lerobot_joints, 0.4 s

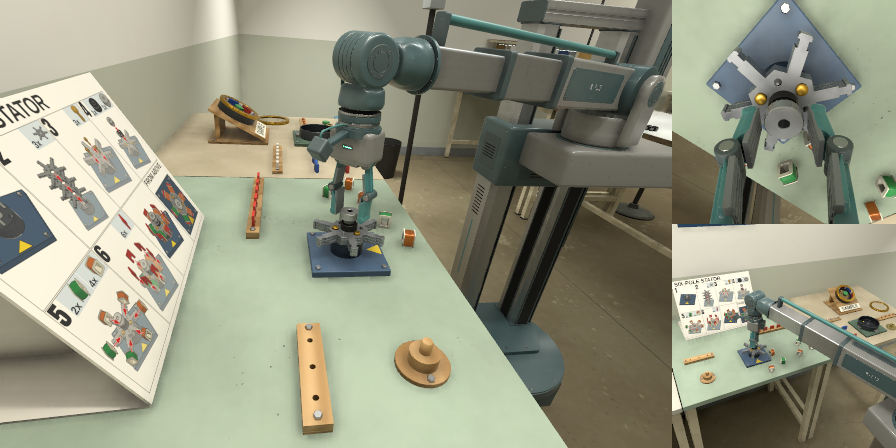R joints 67 93 140 141 0 -93 155, 344 -679 943, 0 0 -100, -67 -74 0, 39. Torso joints 636. Camera 885 -799 1204, -87 16 -47, 14 99 7
{"j1.pos": 66.6, "j2.pos": 93.4, "j3.pos": 139.7, "j4.pos": 141.3, "j5.pos": 0.1, "j6.pos": -93.4, "j7.pos": 155.4, "grip.pos": 41, "t1.pos": 636.4}

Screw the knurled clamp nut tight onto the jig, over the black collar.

{"j1.pos": 66.6, "j2.pos": 93.3, "j3.pos": 139.9, "j4.pos": 141.3, "j5.pos": 0.0, "j6.pos": -93.4, "j7.pos": 101.4, "grip.pos": 41, "t1.pos": 636.4}
